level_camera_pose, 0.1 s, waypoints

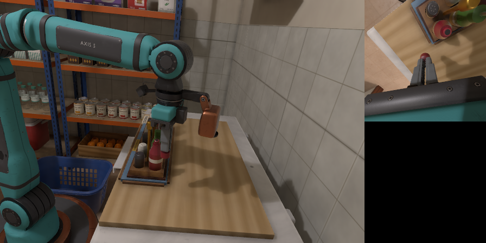R -15 304 538, 0 100 0, 29 0 96, 5. Camera 472, 4 39 92, 100 -9 0
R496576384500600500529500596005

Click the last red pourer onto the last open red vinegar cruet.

R489571401500600500529500596000
